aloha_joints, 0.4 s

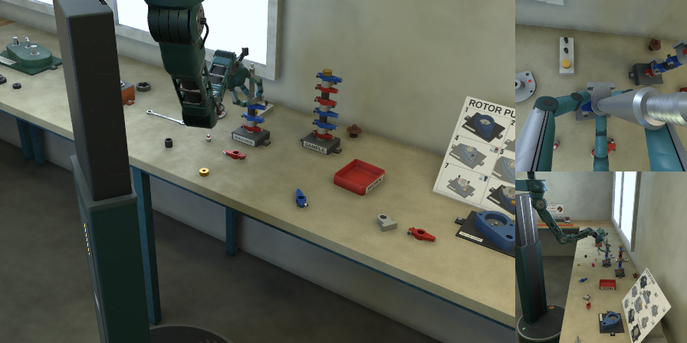R joints -55 23 82 7 -49 128, 453 450 163, 58 12 -81, 6 -99 -11, 37, tips 0 -28 152, 23 14 152, -23 13 151. Torso joints 772. Base. Camera -292 -1254 1037, 35 77 -53, 91 -40 2
[-0.963, 0.403, 1.432, 0.116, -0.849, 2.242, 0.25, 0.000, -0.028, 0.152, 0.023, 0.014, 0.152, -0.023, 0.013, 0.151, 0.772, 0.000, 0.000, 0.000]

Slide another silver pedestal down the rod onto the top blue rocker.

[-0.968, 0.390, 1.461, 0.109, -0.863, 2.249, 0.38, 0.000, -0.036, 0.153, 0.031, 0.018, 0.152, -0.032, 0.018, 0.153, 0.772, 0.000, 0.000, 0.000]
